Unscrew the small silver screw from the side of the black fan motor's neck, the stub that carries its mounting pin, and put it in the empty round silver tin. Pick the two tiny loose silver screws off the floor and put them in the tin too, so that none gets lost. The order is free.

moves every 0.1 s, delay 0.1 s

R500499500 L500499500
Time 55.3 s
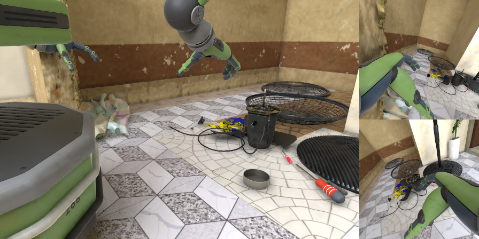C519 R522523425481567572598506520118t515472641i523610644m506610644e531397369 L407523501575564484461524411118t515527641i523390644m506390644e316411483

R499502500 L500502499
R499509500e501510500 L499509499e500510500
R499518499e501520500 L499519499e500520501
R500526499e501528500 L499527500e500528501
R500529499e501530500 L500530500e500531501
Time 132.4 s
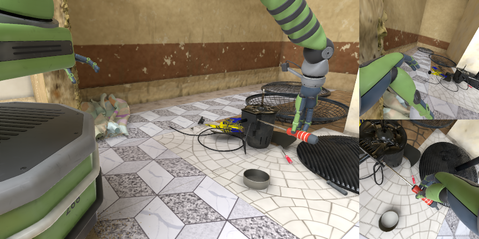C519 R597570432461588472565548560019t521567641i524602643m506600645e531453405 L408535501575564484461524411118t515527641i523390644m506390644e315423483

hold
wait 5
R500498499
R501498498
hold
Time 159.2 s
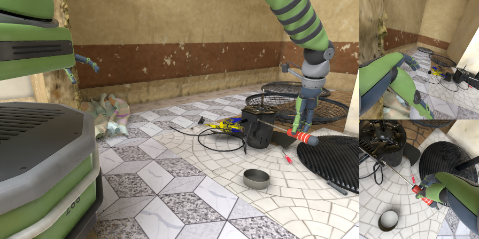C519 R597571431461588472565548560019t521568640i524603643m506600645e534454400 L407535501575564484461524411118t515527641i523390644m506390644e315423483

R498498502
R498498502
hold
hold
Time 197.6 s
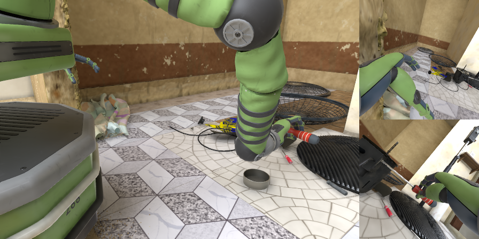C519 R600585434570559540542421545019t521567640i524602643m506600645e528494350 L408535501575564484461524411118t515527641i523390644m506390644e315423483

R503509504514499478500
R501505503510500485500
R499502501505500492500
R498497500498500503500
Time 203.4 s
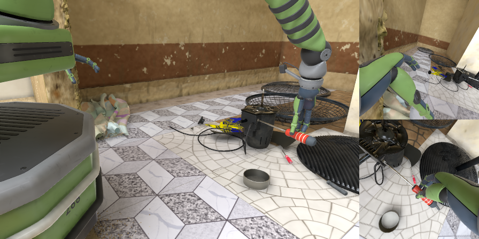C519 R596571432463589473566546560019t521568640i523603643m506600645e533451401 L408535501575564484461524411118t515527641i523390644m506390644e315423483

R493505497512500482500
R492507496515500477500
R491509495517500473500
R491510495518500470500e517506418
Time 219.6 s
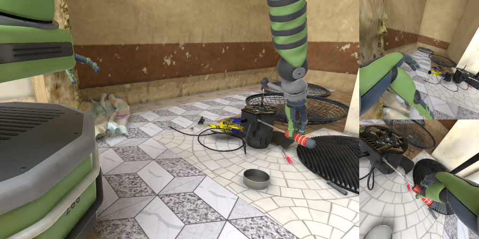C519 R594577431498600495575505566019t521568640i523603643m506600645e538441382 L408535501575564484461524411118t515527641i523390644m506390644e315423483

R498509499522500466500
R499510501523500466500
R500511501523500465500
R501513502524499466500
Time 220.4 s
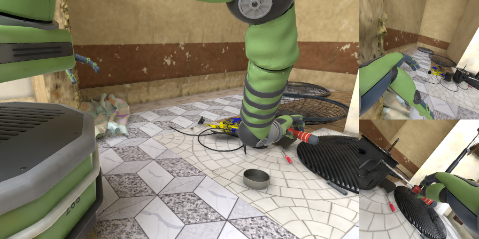C519 R599584433562571535551431551019t521567640i524602643m506600645e533481348 L408535501575564484461524411118t515527641i523390644m506390644e315423483

R503514504519500470500
R503512504516499474500
R503509504513499478500
R501505503509499485500
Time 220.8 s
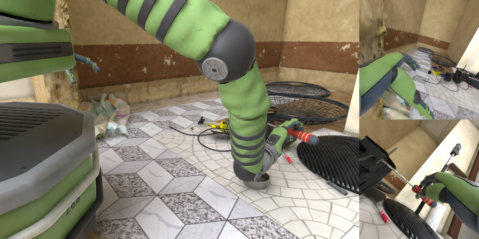C519 R601586435579541546526410535019t521568640i523602643m506600645e523505356 L408535501575564484461524411118t515527641i523390644m506390644e315423483

R500502502505500492500
R498497500498500503500
R497494498493500510500
R497493497492500512500
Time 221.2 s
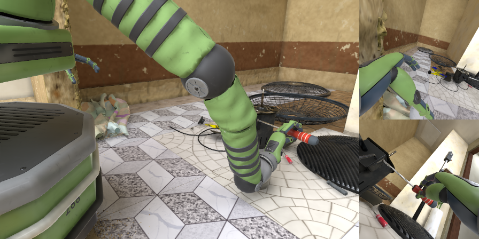C519 R602587435582532548518406530019t521567640i523603643m506600645e517514364 L408535501575564484461524411118t515527641i523390644m506390644e315423483

R497494496494500509500
R499497495
R501497495498500503500
R502497495498500503500
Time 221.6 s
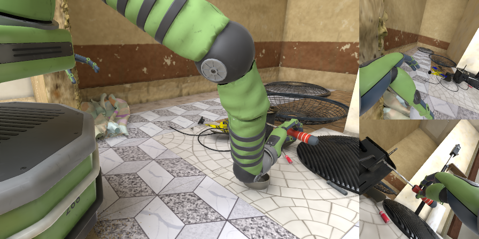C519 R601586434578544545529411537019t521568640i523603643m506600645e523505356 L407535501575564484461524411118t515527641i523390644m506390644e315423483

R501495496496500505500
R499492496491500513500
R497487496485500523500
R495481496479500533500
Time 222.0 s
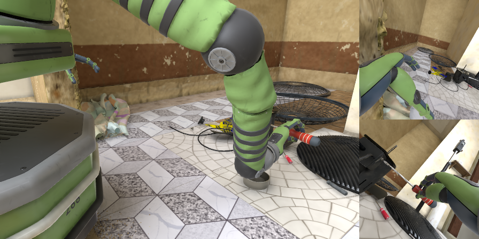C519 R601586433574552542535416541019t521568640i523603643m506600645e525501354 L408535501575564484461524411118t515527641i523390644m506390644e315423483

R493477496474499541500
R493475498471499546500
R494475498471499547500
R495476500472499545500
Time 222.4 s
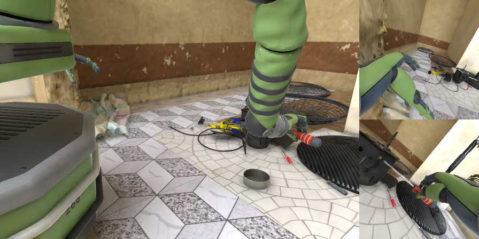C519 R599583430545586523564451559019t521568640i523603643m506600645e536474348 L408535501575564484461524411118t515527641i523390644m506390644e315423483

R498477501475500541500
R502477503478500536500
R506478505481501532500
R509478507482501530500
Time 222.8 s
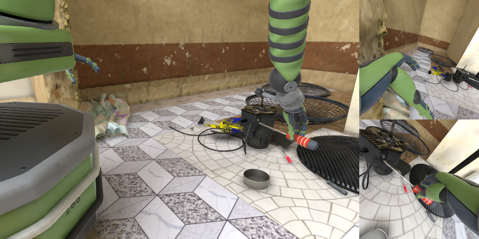C519 R595579429503600498574499567019t521568640i523603643m506600645e540447368 L408535501575564484461524411118t515527641i523390644m506390644e315423483

R511480508481501529500e483503584
R512481509482500527500
R510485507483500523500
R506490505487500517500
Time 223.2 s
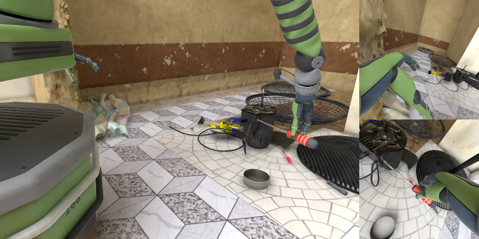C519 R596573429472594481569534564019t521568640i523603643m506600645e536443392 L408535501575564484461524411118t515527641i523390644m506390644e315423483

R502493504
hold
R499497501498500501500
R499498501
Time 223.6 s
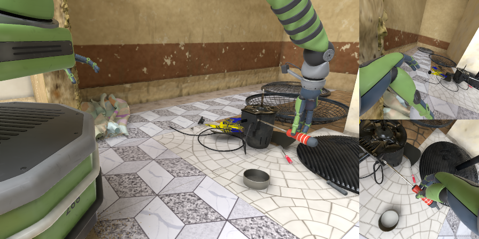C519 R597571430461588473565547560019t521568640i523603643m506600645e534452399 L407535501575564484461524411118t515527641i523390644m506390644e315423483

hold
R499499502
R498499502
hold
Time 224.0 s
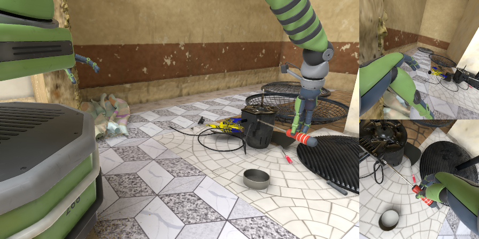C519 R596571431461588472565548560019t521568640i523603643m506600645e534453400 L408535501575564484461524411118t515527641i523390644m506390644e315423483

R499498502
hold
hold
R499498501
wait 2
R500498499
R501498498
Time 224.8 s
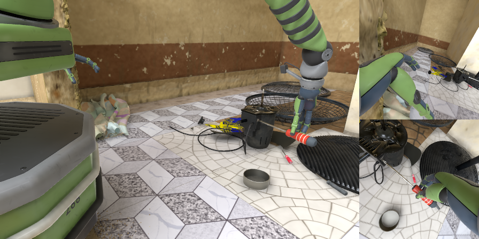C519 R596571431461588472565548559019t521568640i523603643m506600645e533453401 L408535501575564484461524411118t515527641i523390644m506390644e315423483

hold
hold
hold
R499498501
hold
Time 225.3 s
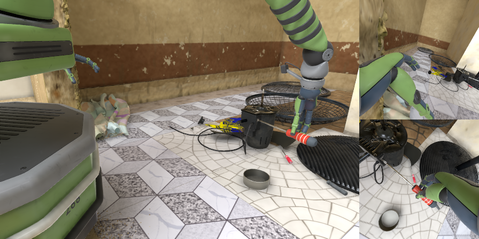C519 R596571431461588472565548560019t521568640i523603643m506600645e534453400 L407535501575564484461524411118t515527641i523390644m506390644e315423483

R498498502
hold
hold
hold
hold
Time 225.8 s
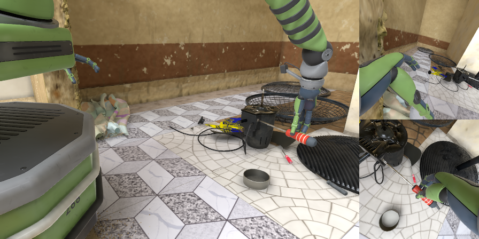C519 R596571431461588472565548559019t521568640i523603643m506600645e533452400 L408535501575564484461524411118t515527641i523390644m506390644e315423483

hold
R501498500
R502498498
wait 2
R500499499
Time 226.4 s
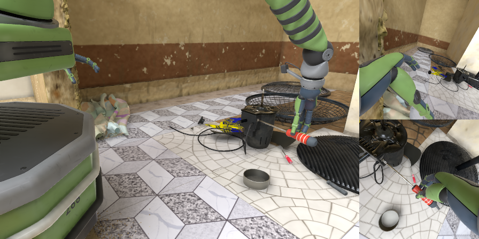C519 R596571431461588472565548560019t521568640i523603643m506600645e534453400 L407535501575564484461524411118t515527641i523390644m506390644e315423483

R499499501
hold
R498498502
hold
hold
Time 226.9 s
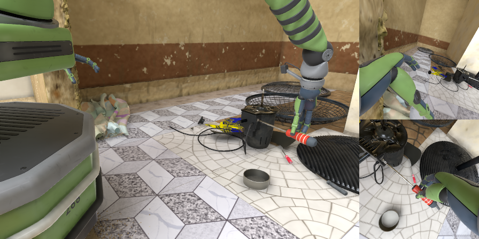C519 R596572431461588472565548560019t521568640i523603643m506600645e533453400 L408535501575564484461524411118t515527641i523390644m506390644e315423483

hold
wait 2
R499498501501500499500
R498499501502500498500
R497500501503500495500
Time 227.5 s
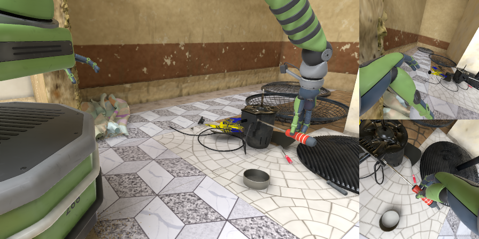C519 R596572431461588472565547560019t521568640i523603643m506600645e533452400 L408535501575564484461524411118t515527641i523390644m506390644e315423483

R497501499505500492500
R495502498509500486500
R494504496512500481500
R492507495516500476500
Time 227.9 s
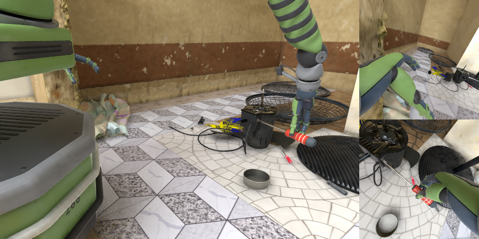C519 R596573431467592476568540561019t521568640i523603643m506600645e534447399 L408535501575564484461524411118t515527641i523390644m506390644e315423483

R491509495518500472500
R491511495519500469500
R493510497520500467500
R496509498521500466500
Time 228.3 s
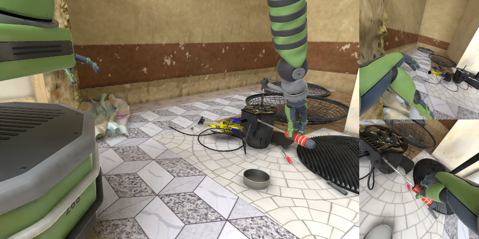C519 R594578431497600495575506566019t521568640i523603643m506600645e538441382 L408535501575564484461524411118t515527641i523390644m506390644e315423483

R498509500522500466500
R500509501523500466500
R500511501524500466500
R501513502524499466500
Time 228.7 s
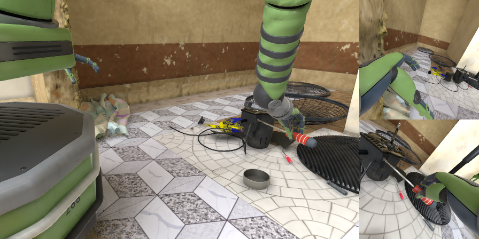C519 R596581431532594515570466563019t521568640i523603643m506600645e539457356 L408535501575564484461524411118t515527641i523390644m506390644e315423483

R501515502523499466500
R502515503522499466500
R502516503522500466500
R503515504521500468500
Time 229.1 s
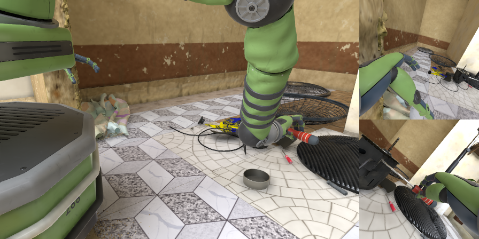C519 R598583433558575532554435553019t521567640i524602643m506600645e533482347 L408535501575564484461524411118t515527641i523390644m506390644e315423483

R503514504519500470500
R503512504516499474500
R503509504514499478500
R501505503509499485500
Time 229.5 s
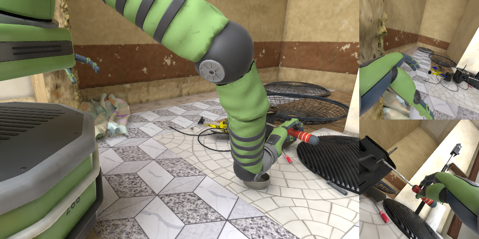C519 R601587435579541546526410535019t521568640i523603643m506600645e522505356 L408535501575564484461524411118t515527641i523390644m506390644e315423483

R500502502505500492500
R498497500498500503500
R497494498493500510500
R497493497492500512500
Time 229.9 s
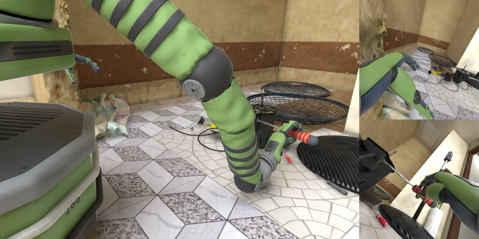C519 R602587435582532548519406530019t521568640i523603643m506600645e516514364 L408535501575564484461524411118t515527641i523390644m506390644e315423483

R498494496493500509500
R499496495
R502497494498500503500
R502498495498500503500
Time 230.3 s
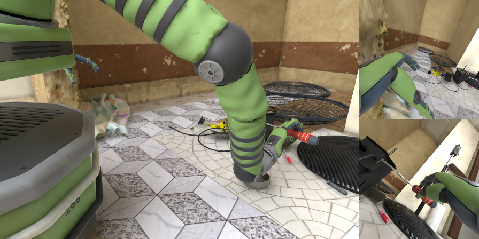C519 R601586434578544545528412537019t521568640i523603643m506600645e522506356 L407535501575564484461524411118t515527641i523390644m506390644e315423483

R501496496497500505500
R499492497492500513500
R496487496486500523500e525446470
R495481496479500532500
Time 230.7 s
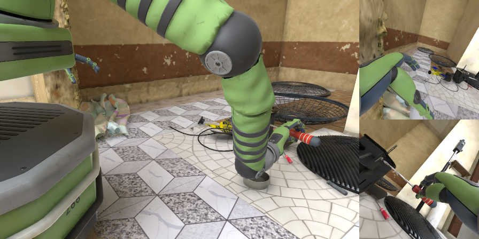C519 R601586433574552543535416541019t521568640i523603643m506600645e524502353 L408535501575564484461524411118t515527641i523390644m506390644e315423483

R493478496475499539500e532410477
R492476497473499542500e531401497
R493476499473499544500
R494477500474499543500
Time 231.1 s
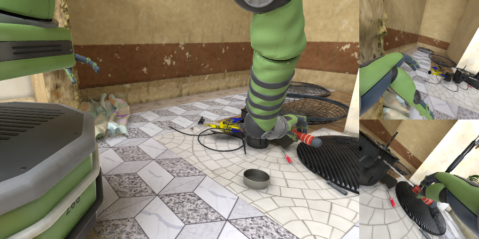C519 R599583430547585524563449558019t521568640i523603643m506600645e534478346 L408535501575564484461524411118t515527641i523390644m506390644e315423483

R497477502476499540500
R501478502479500535500
R505479504481501531500
R508480505482501529500
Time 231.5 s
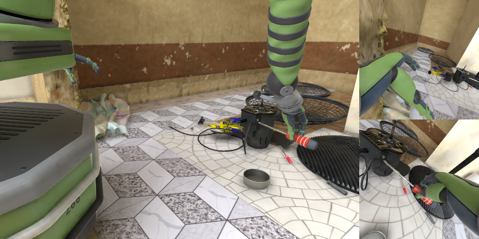C519 R595579429507600501574495567019t521568640i523603643m506600645e540450363 L408535501575564484461524411118t515527641i523390644m506390644e315423483

R511480507482501528500e483487595
R513480508482501528500e481511580
R512482507482500525500e485531559
R509486505484500521500
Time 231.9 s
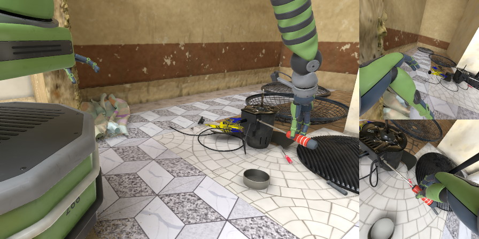C519 R596574429476596484571529564019t521568640i523603643m506600645e536442390 L408535501575564484461524411118t515527641i523390644m506390644e315423483

R504490504488500514500
hold
R499496502
R499498502
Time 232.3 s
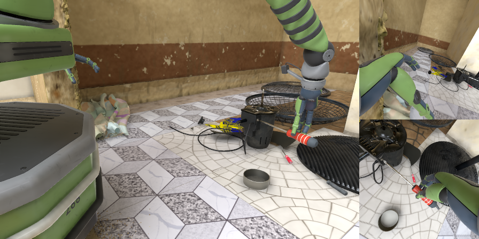C519 R596572430461588473565547560019t521568640i523603643m506600645e534452400 L407535501575564484461524411118t515527641i523390644m506390644e315423483

hold
R499499502
R499499502
R498498502
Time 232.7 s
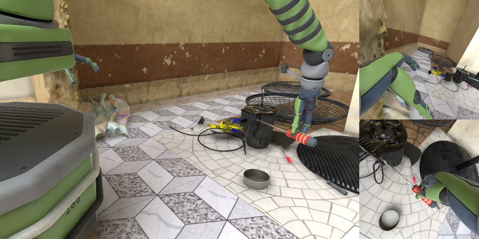C519 R596571431461588472565548559019t521568640i523603643m506600645e533453401 L407535501575564484461524411118t515527641i523390644m506390644e315423483

hold
R499498501
hold
hold
hold
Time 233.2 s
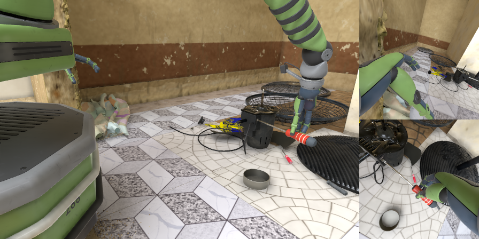C519 R596571431461588472565548559019t521568640i523603643m506600645e533453401 L408535501575564484461524411118t515527641i523390644m506390644e315423483

R500498499
R501498497
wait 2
R500498500
R499498501
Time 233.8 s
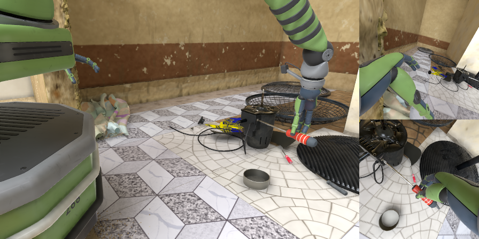C519 R596571430461588472565548559019t521568640i523603643m506600645e533453401 L408535501575564484461524411118t515527641i523390644m506390644e315423483

R498498502
R498498502
hold
hold
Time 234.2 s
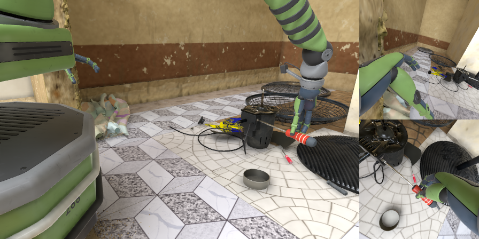C519 R596571431461588472565548559019t521568640i523603643m506600645e533453401 L408535501575564484461524411118t515527641i523390644m506390644e315423483

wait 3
R501499499
R501499498
hold
hold
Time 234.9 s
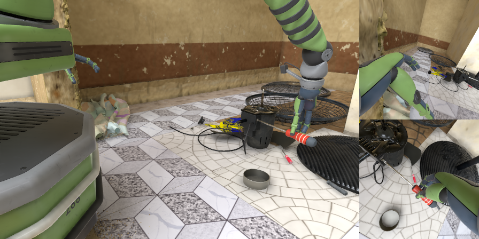C519 R596572431461588472565548559019t521568640i523603643m506600645e533453401 L408535501575564484461524411118t515527641i523390644m506390644e315423483

hold
R499498501
hold
R498498502
hold
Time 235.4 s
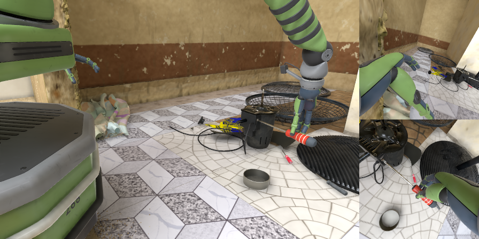C519 R596572431461588472565548559019t521568640i523603643m506600645e533453401 L408535501575564484461524411118t515527641i523390644m506390644e315423483

R499498501
hold
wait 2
R499498501501500499500
R498499501502500497500
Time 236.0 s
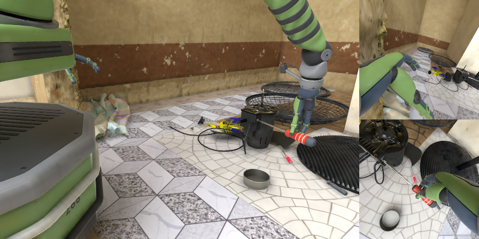C519 R596572431461588472565548559019t521568640i523603643m506600645e533452401 L408535501575564484461524411118t515527641i523390644m506390644e315423483

R497500500504500495500
R497501499505500492500
R495502498509500487500
R494504497512500481500
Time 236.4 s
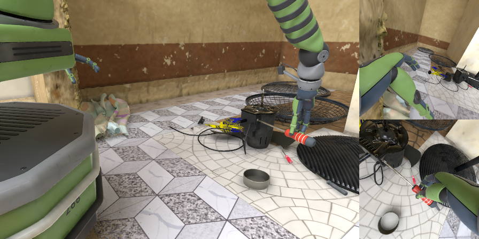C519 R595572431466591475567542561019t521568640i523603643m506600645e533449400 L408535501575564484461524411118t515527641i523390644m506390644e315423483

R492507496516500476500
R491509494517500472500
R491510495519500469500e518509414
R493510497520500467500e514530408
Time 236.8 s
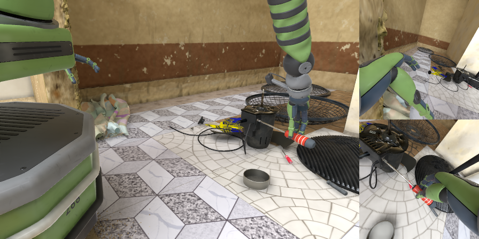C519 R594576431485598488573519565019t521568640i523603643m506600645e537441389 L408535501575564484461524411118t515527641i523390644m506390644e315423483

R496509499522500466500
R499510500523500466500
R500510501523500466500
R500512501523500466500
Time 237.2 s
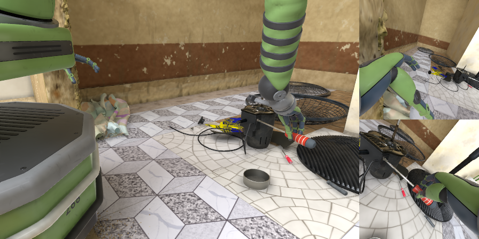C519 R595580431523597510572476565019t521568640i523603643m506600645e540451363 L407535501575564484461524411118t515527641i523390644m506390644e315423483

R501513502523500465500
R501515502523499466500
R502515503523499466500
R503516503522499467500
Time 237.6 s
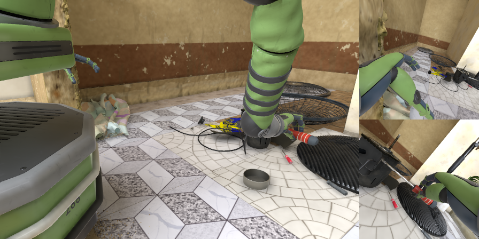C519 R597583432552581528560443556019t521568640i523603643m506600645e536474350 L408535501575564484461524411118t515527641i523390644m506390644e315423483

R503516504521499468500
R503515504519500471500
R503512504517500474500
R503509504514500478500
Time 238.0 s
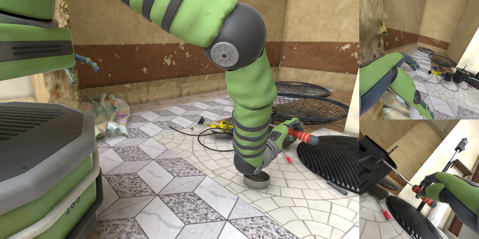C519 R601586435576548544532414539019t521568640i524603643m506600645e526499354 L408535501575564484461524411118t515527641i523390644m506390644e315423483

R501505502509500485500
R500502501505500491500
R499499501
hold
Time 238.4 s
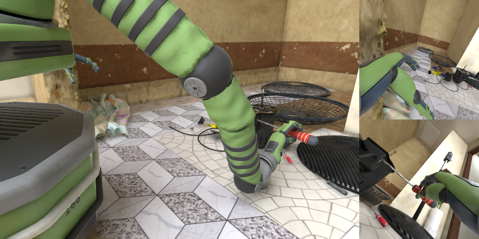C519 R602587435582531548518406530019t521568640i523603643m506600645e516514365 L408535501575564484461524411118t515527641i523390644m506390644e315423483

R500498501
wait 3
R500499500
R501499499
hold
R501499498
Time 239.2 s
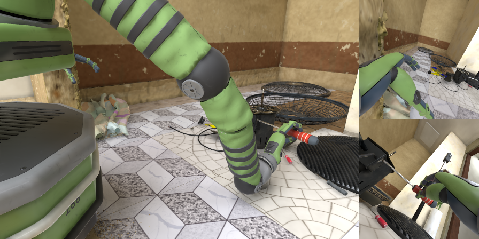C519 R602587435582530548517406529019t521568640i523603643m506600645e515515366 L407535501575564484461524411118t515527641i523390644m506390644e315423483

R501498497
hold
R501498498
hold
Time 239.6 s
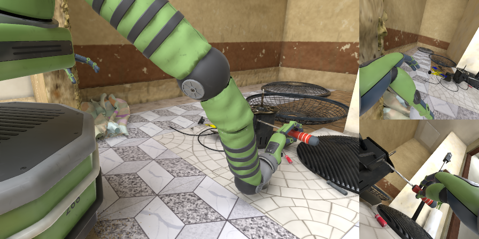C519 R602587435582530548517406529019t521568640i523603643m506600645e515515366 L408535501575564484461524411118t515527641i523390644m506390644e315423483

hold
hold
hold
hold
R499498501
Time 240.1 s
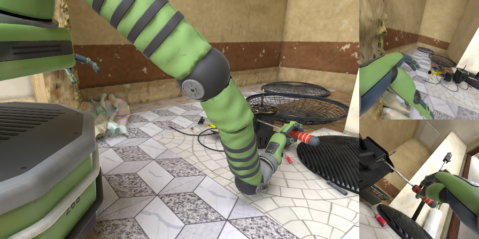C519 R602587435582530548517406529019t521568640i523603643m506600645e515515366 L408535501575564484461524411118t515527641i523390644m506390644e315423483

hold
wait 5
R500499499
R501499498
hold
